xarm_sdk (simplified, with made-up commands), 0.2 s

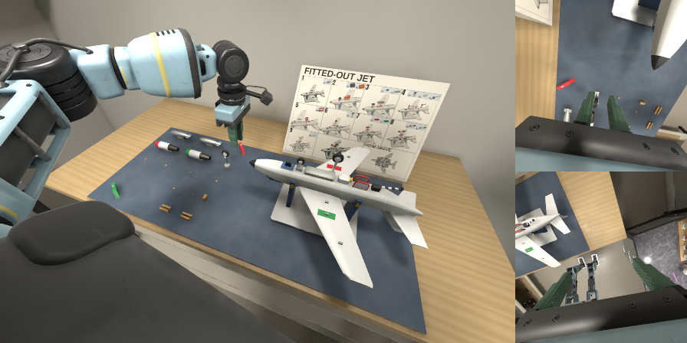R 421 -303 364, 0 0 -100, 0 -100 0, 110. L 570 316 141, 0 0 -100, -99 -13 0, 24. Base. Head 29 46. Camera 192 39 491, 61 33 -72, 48 -88 0
right.set_servo_cartesian([420.7, -303.4, 363.9, -179.9, 0.0, -0.1])
right.set_gripper_position(850)
left.set_servo_cartesian([570.5, 315.7, 140.6, 180.0, 0.0, -82.5])
left.set_gripper_position(188)
base.move(0.0, 0.0, 0.0)
head.move(28.7, 46.3)

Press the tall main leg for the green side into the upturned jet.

right.set_servo_cartesian([420.7, -303.7, 363.3, -180.0, 0.0, -0.1])
left.set_servo_cartesian([568.9, 347.9, 123.6, 180.0, 0.0, -82.5])
base.move(0.0, 0.1, 0.0)
head.move(28.6, 46.2)
